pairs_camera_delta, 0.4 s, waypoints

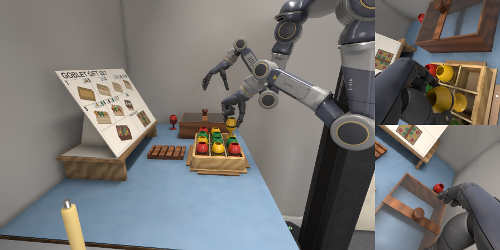R 150 -195 973, 1 95 31, -100 -2 9, 96, tips 15 -12 123, 21 106 124, 4 106 125, -13 107 122, -28 104 102. L 183 -11 765, -10 97 22, 64 23 -73, 27, tips 15 -17 124, 15 -72 125, 7 -45 62, -10 -43 56, -22 -42 51. Base. Camera 364, -1 -95 -30

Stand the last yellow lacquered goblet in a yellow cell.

R: position x=+0 y=+0 z=+0 thumb thumb_x=+0 thumb_y=+0 thumb_z=+0 | L: position x=+1 y=+5 z=+2 rotation rx=+0.2 ry=+0.1 rz=+0.0 grip=-15 thumb thumb_x=+1 thumb_y=-12 thumb_z=-2 index index_x=+2 index_y=+12 index_z=-2 middle middle_x=+0 middle_y=+0 middle_z=+0 ring ring_x=+0 ring_y=+0 ring_z=+0 little little_x=+1 little_y=+1 little_z=+1 | base forward=+0 left=+0 turn_left=+0.0
